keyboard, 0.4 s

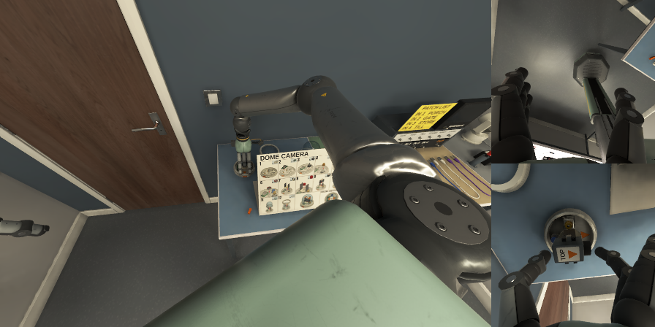R -7 663 561, 3 100 -1, 6 -1 -100, 68, tips 0 -44 145, 23 103 129, 0 42 146, -23 101 131. L -426 291 47, 0 100 0, 86 0 52, 126, tips 0 76 145, 23 -74 147, 0 -74 147, -23 -74 147. Base. Camera 757, 0 78 62, 100 0 0

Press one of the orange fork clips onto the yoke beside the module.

R> d17 r49 w2 e15 l1 x1 ring 0 1 -1
